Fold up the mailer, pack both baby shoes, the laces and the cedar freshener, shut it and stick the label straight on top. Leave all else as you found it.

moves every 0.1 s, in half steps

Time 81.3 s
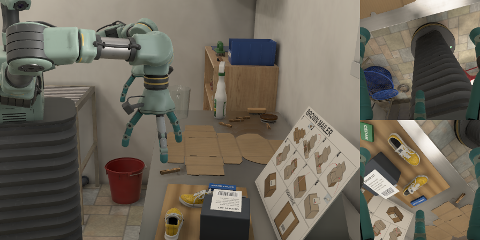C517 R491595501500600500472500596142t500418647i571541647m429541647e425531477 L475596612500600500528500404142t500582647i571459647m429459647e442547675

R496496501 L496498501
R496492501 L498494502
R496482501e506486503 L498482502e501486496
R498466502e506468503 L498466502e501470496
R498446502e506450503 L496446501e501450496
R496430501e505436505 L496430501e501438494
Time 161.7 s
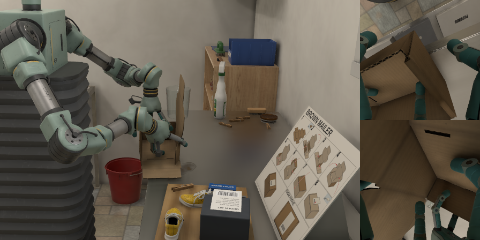C517 R499638625549558565418505557095t500444647i548528646m452528647e426607532 L476641663500600500492500600103t500552647i562464646m452473646e443596723

L498498500t500501500i492505500
Ri537503492 Li493504500
Li493504500
Li494504500
Li494504500
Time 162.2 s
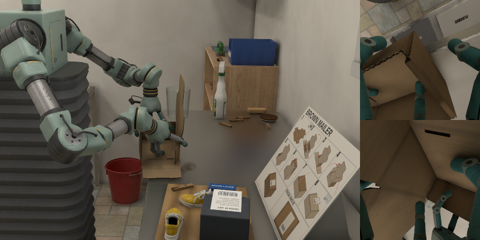C517 R499638625549558565418504557095t500444647i548528647m452528647e426607532 L476641663500600500492500600095t500553647i552470647m454473647e443596723

Li495503500
Ri536502492
hold
L496490499i498501500
L488472500
Rt500503500 L484444502i498501500e522462513
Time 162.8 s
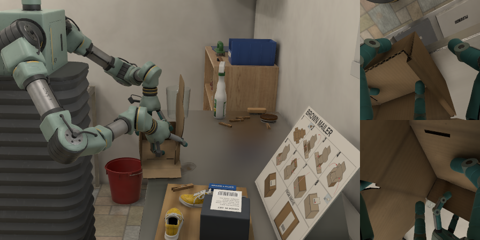C517 R499638625549558566418504557095t500444647i548528647m452528647e426607532 L475639663500600500492500600091t500553647i546473647m454473647e443595724

L488410502e538434518
L501398508e544420519
L525410522500498500500e536426519
L545440535e519450519
Ri536501492 L560478545e500484516
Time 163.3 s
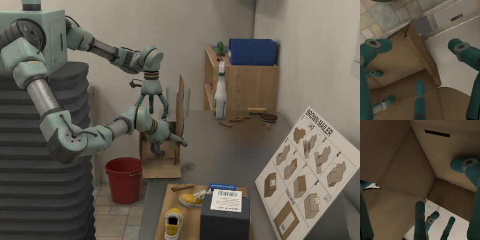C517 R499638625549558566418504557095t500445647i548528647m452528647e426607532 L477624665500600500491500600090t500553647i546474647m454473647e450582728

L556506545e491508507
L538530530e484530498
L518540515e481538491
Rt500502500 L506544503e482542485
L502538498
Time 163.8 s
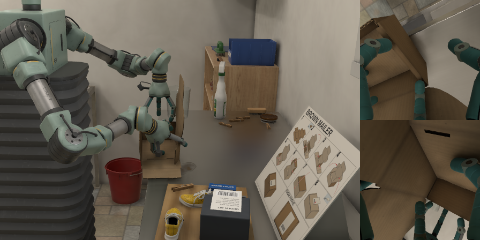C517 R499638625549558565418504557095t500445647i548528647m452528647e426607532 L485628671500600499491501600090t500553647i546474647m455473646e447586728

L498530500
L498522502i499499501
L498506502
L498496502
L498494502m498500502
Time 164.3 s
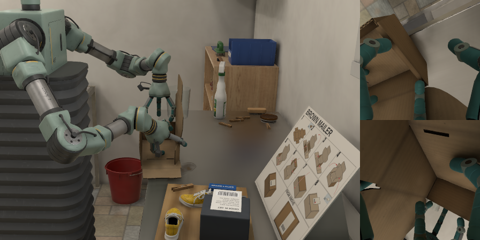C517 R499638625549557566418504557094t500445647i548527647m452528647e426607532 L485628671500600498491502600090t500553647i546474646m455473646e447587728

Rt500501500i536502492 L498504500i499499501m498500501
L498522500i499499501
R499516492495498495500 L498534500
R501508490497496493500 Li499500500m497500500
R504500488499494494500
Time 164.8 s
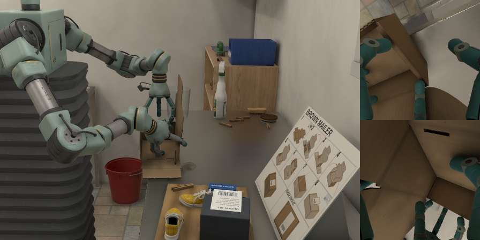C517 R499638625549557566418504557095t500445647i550527647m452528647e426607532 L485629671501600497491503600090t500553647i547474646m455474646e446587728

R508492487501492492500 Li499500501m497499501
R510490487i533503492
R508492489499494494500 L495530503i498500502m496499502
Rt500503500i505500500m505497500 Lm495498502
Rt500510500i484495501m514492499 Li497499503
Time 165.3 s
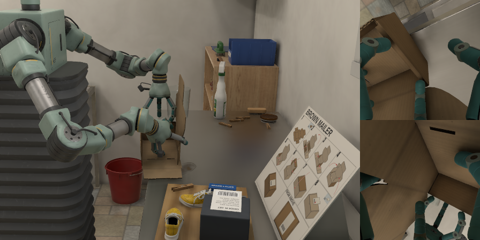C517 R500636624547554570416503555096t500448647i557527646m454526647e427605529 L485629670501600497491503600089t500553647i548474645m456475645e446587728

Rt500517498i471489498m523487496 Lm494497503
Rt500517497i470487496m522488495 Li496499503
Rt500489500i503505500m488507501 Lm494496503
Rt500482501i514509501 Lm493495502
Rt500479501 Li495498502m492495502
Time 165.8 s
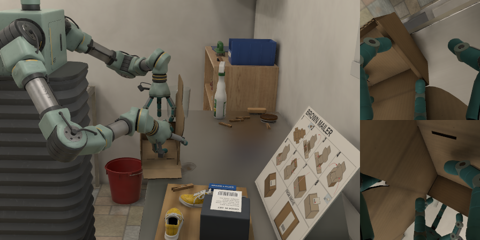C517 R500637623548554569416505554087t500445647i544525647m457525647e427604529 L485629671501600497492503600089t500553647i547474646m456475647e446587728

Rt500487500
R504498501498500500500t500500499i496498500m504498500 L495528503t500497499i494500501m499499501
R507498493493496503500t500515500i489494500m510494499 L496506501t500489499i489505500m509505500
R512498486491492507500t500516500 L496480497t500488500m510505500e517478494
R516496476486490510500t500513500i490494500m510494500 L499470465500506498500t500488500i489505500m511505500e524484475
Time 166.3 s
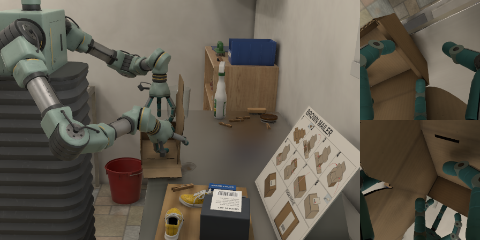C517 R501637623546556568415506553078t500450647i539523647m461523646e429603529 L485628671500600498491502600078t500544646i542476647m457476647e447586728

R514496474486488514500t500511500i490494500m510494500 L501468423491514493500t500489500i489506500m511505500e528502450
R512494472484488514500t500511500i490494500m510494500 L503474387483522489500t500488500i490506500m511506500e525524427
R510494471484488514500t500512500i496497500m504497500 L502486375480524487500t500488500i490506500m511506500e517540414
R508494475484490514500t500507500i496497500m504497500 L503518399483520491500t500489500i490506500m511506500e498558421
R506494477485488516500t500505500m503498500 L502552434489514494500t500488500i490506500m511507500
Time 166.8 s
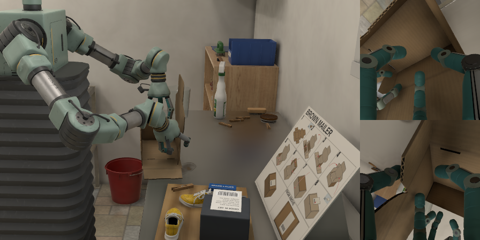C517 R504636617535568565411503545050t500467647i528516647m471516647e436594526 L487626651505599488505512599039t500525646i525485647m476486647e451590717

R498498469482482524500t500503499i494497499m505497499 L503582466t500488500i490506500m511507500
R495500455481476536500t500515495i481489492m519490492 L499594482496506497500t500493500i490506500m511506499
R491500438477468547500t500504499i494497498m505497498 L498590488496504497500t500495500i491505500m506503499e449572462
R486498429478464551500t500498501i504503501m497502501 L497582491i495503500m504502500e450564466
R471492447484472542500t500493503m490506504 L497570493t500498500i497502499m503502499
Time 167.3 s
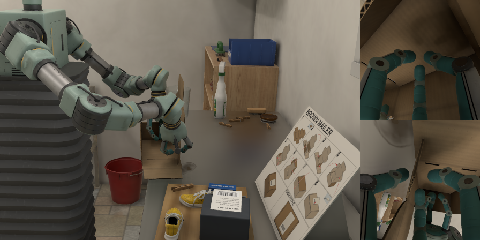C517 R503638606504582558406484529036t500472645i521512645m478512645e445583527 L487643647506599485508515599015t500515647i514492647m487492647e442604709

R453490475m493504503 L498558498t500490495i489507493m513508493
R441492503496492512500i503502501 L496538499t500499500i499501500m501501500
R436494521 L498520502
R442496536 Lt500507504
R451496547 L496510501t500508504
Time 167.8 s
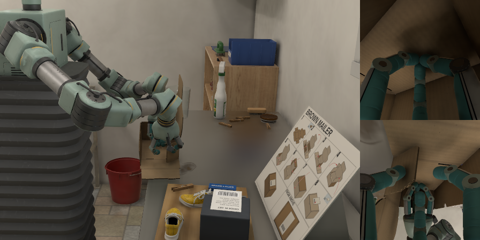C517 R492637607495583555406478525046t500468647i526515646m474515647e446580525 L488648646507599485509514599004t500508643i509495644m490494646e439608706

R463498557505504497500t500502499 Lt500509505i505497503m498499501
R474500565507508493500t500503499 Lt500510505
R488502569512514486500 Lt500511506i506496504m498499501
R500504569517518478500t500503499 Lt500512506i506496504m498499501
R509508564515522466500 Lt500513506i507495504m498499500
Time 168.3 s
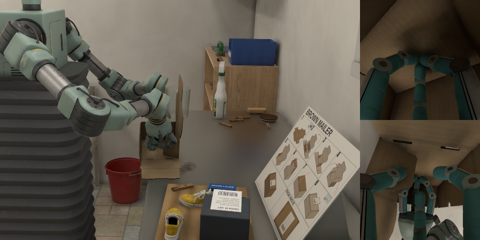C517 R489637619506579561406483530044t500470646i526515646m474515647e444584527 L488648646507599485509515599007t500509644i510495645m488493647e439608706

R514512555509526455500t500502500 Lt500514506i507495504m499500500
R521514550502530444500 Lt500515507i508495504m500500499
R526514544499532441500t500500501 Lt500515507i508494504m501500500
R523508534499524453500 Lt500516507i508494504
Rt500498501 Lt500517506
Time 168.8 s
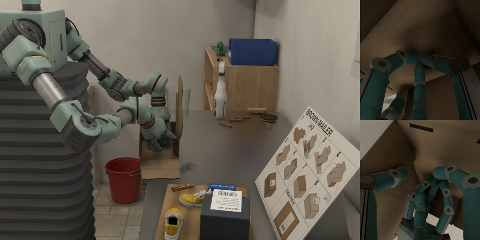C517 R493640627539571558412511546043t500472646i526515646m474515647e437598531 L487648646507599485509515599010t500510645i512493647m488493647e439608706

R509498507500506486500 Lt500517506i507495503
R504496501501502496500t500498500 Lt500518506
R495474493506502517500t500497500e512480490 Lt500518506
R487444482513502538500 Lt500519507
R479420475518500557500
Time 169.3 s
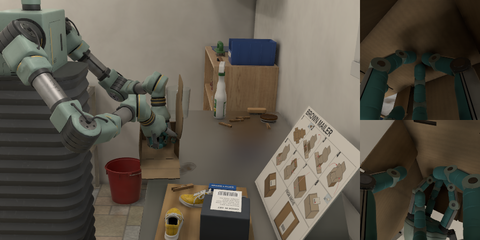C517 R493636627537571559413505549045t500470646i526515646m474515647e437598531 L487648646506599484509515598011t500511645i513492647m488493647e439608706

R474410470521500566500 Lt500520507
R469422465523510566500 Lt500520506i506497502
R466438459521520566500 Li505497502
R462456454521530564500 Lt500520506
R463464452519534561500t500501500 Li504497502
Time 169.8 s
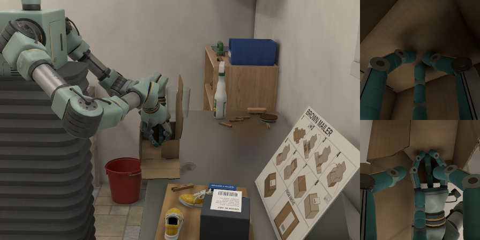C517 R487624620514573567423465554045t500469647i526515646m474515647e441583522 L487648645506599484509515598012t500513645i514492647m488493647e439608706

R463470450519536561500
R465472450519536560500 Li504497502
R457480449520536558500 Li503498502
R446490454518538555500
R421504458519538549500 Lt500519507
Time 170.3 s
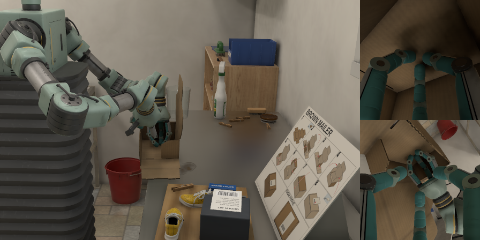C517 R478619609503567575463431563045t500470647i526515646m474515647e433578512 L487648645506599484509515598012t500513645i514492647m488493647e439608706

R404520464520540543500
R417550472516532531500 Li502498502
R446578482511522522500
R495574491504508515500 Li502498501
R539550496498500514500
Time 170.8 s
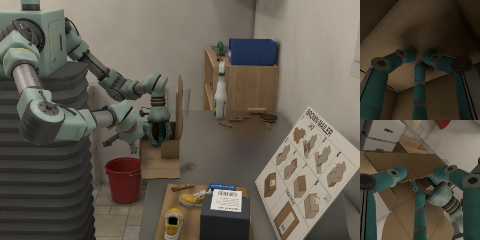C517 R466629604504561579488422561045t500470647i526515646m474515647e420582504 L487648645507599484509515598012t500513646i513493647m488493647e439608706

R566520508494494515500 Li501498501
R576502521491492517500
R569496539494492515500 Lt500518507
R559494553494494511500t500499500 Lt500518506i501499500
R543494565497496508500 Li500499500
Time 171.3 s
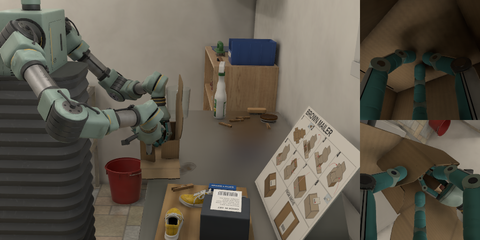C517 R480631609494564577493423563045t500469647i526515646m474515647e432584514 L487648645506599484509515598012t500513646i513492647m488493647e439608706

R525496575
R503498577
R485498577
R463500569 Li499500500
R451500559
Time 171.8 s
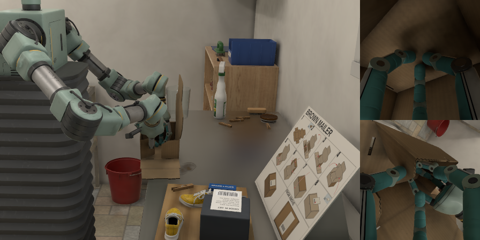C517 R479631622493564576494423564045t500469647i526515646m474515647e440586523 L487648645506599484509515598012t500513645i513492647m488493647e439608706

R456500540
Rt500501500
R486498510 Li498500500
R497496504
R517470492t500501500 Lt500518507i498501500
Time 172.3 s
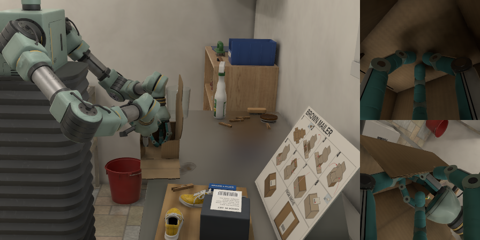C517 R474631626493564576494423564045t500469647i526515646m474515647e439587523 L487648645507599484509515598011t500512645i512492647m488493647e439608706

R535440479t500502500
R535422455497502493500 Li499501499
R516424434494502487500 Li500501499
R489436413491504476500
R468448404490506472500t500499500 Li501500500
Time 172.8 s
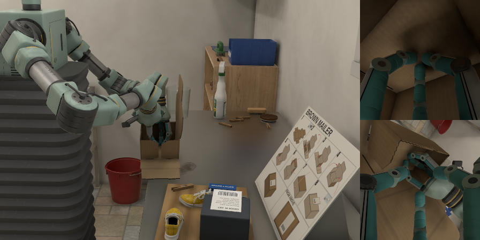C517 R478618615499567575489426566044t500471647i526515646m474515647e438579516 L488648646506599485509515599010t500512645i511493646m488493647e439608706

R469464425491506476500
R478480456
hold
hold
R499498504 Lt500518506
